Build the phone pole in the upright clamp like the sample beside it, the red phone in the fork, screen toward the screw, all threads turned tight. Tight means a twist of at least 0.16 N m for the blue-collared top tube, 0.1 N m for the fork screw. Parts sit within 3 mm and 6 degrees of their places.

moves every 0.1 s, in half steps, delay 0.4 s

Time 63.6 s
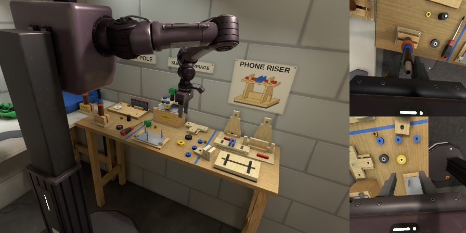C525 R516609484500600500451500413050e537508421 L391604544500600500595500469027e321514532

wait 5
L500500497500550500500
L500500497500600500500
L500500497500614500500
L500500497500616500500e505488503
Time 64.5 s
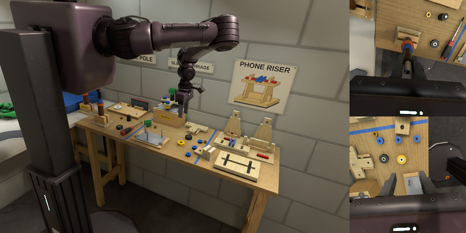C525 R516609484500600500451500413050e537508421 L391604544500600500595500469017e321514532

L500500497500618500500
L500500497500618500500
L500500497500616500500e505488503
L498500496500618500500
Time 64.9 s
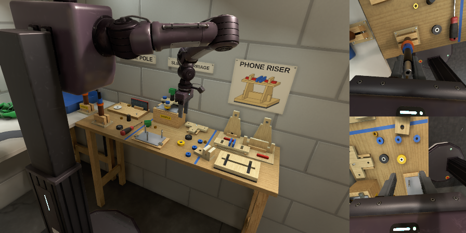C525 R516609484500600500451500413050e537508421 L391604544500600500562500421017e322514532

L499500494500618500500
L499500494500616500500
L499500494500618500500e508486503
L499500494500618500500
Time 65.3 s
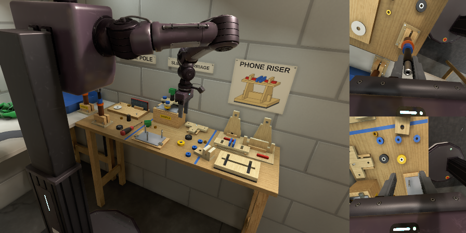C525 R516609484500600500451500413050e537508421 L391604544500600500467500406017e322511532

L499500494500618500500
L499500494500618500500
L498500496500616500500e506486502
L498500496500618500500
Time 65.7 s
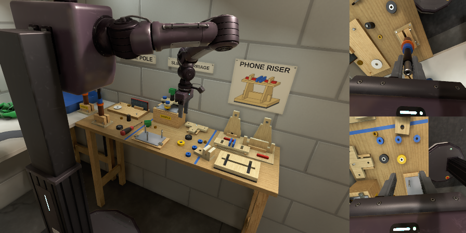C525 R516609484500600500451500413050e537508421 L391604544499600500406499467017e323509532

L498500496500618500500
L498500496500616500500
L498500496500616500500e506484502
L498500496500618500500
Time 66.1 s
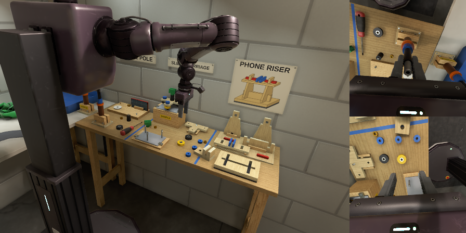C525 R516609484500600500451500413050e537508421 L391604544500600500409500542017e323508532

L498500496500618500500
L498500496500618500500
L498500496500618500500e506486502
L498500496500610500510
